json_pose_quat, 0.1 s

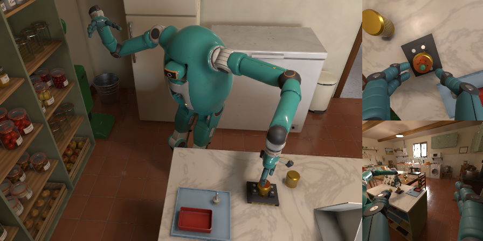R 383 -231 514, 34 94 -7, 94 -34 1, 126, tips 0 -75 146, 12 74 147, -12 74 147. L 254 690 116, -1 0 -100, 96 27 -1, 50, tips 0 34 145, 12 -33 147, -12 -34 147. Base. Camera 1023 1030 1047, -52 -58 -63, -74 68 -2
{"right": {"position": [0.383, -0.231, 0.514], "rotation": [0.389, -0.595, -0.425, -0.560], "gripper": 0.126, "thumb": [0.000, -0.075, 0.146], "index": [0.012, 0.074, 0.147], "middle": [-0.012, 0.074, 0.147]}, "left": {"position": [0.254, 0.690, 0.116], "rotation": [0.002, -0.603, -0.798, 0.002], "gripper": 0.050, "thumb": [0.000, 0.034, 0.145], "index": [0.012, -0.033, 0.147], "middle": [-0.012, -0.034, 0.147]}, "base": [0.000, 0.000, 0.000]}

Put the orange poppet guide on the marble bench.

{"left": {"position": [0.254, 0.690, 0.111], "rotation": [0.002, -0.603, -0.798, 0.001], "gripper": 0.030, "thumb": [0.000, 0.022, 0.145], "index": [0.012, -0.021, 0.147], "middle": [-0.012, -0.022, 0.147]}}
